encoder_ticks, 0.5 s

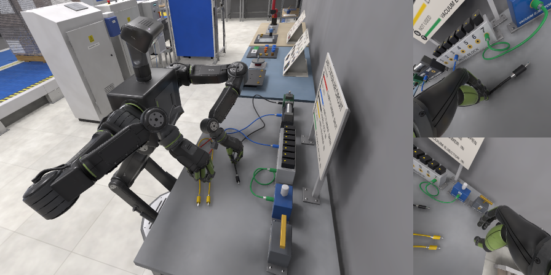R joints 144 87 -115 139 -97 86 -124, 348 -310 246, 0 0 -100, 100 -7 0, 24, tips 16 27 124, 24 66 125, 6 66 125, -10 40 66, -21 39 59. L joints 94 9 -118 118 -129 88 -47, 391 9 18, 1 0 -100, -96 -27 -1, 0, tips 16 -40 126, 23 -48 125, 8 -51 127, -10 -43 56, -22 -42 51. Torso joints 421. Base. Camera 542 -733 749, -28 74 -61, 95 30 -8
3684,3035,738,3635,940,3027,640,24,16,27,124,24,66,125,6,66,125,-10,40,66,-21,39,59,3121,2146,708,3387,583,3054,1518,0,16,-40,126,23,-48,125,8,-51,127,-10,-43,56,-22,-42,51,421,0,0,2048

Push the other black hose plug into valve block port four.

3684,3035,738,3635,940,3027,640,24,15,27,124,24,66,125,7,67,125,-10,40,66,-21,39,59,3121,2145,708,3387,583,3054,1518,21,15,-26,124,24,-62,125,6,-67,125,-10,-41,66,-21,-39,59,421,0,0,2048
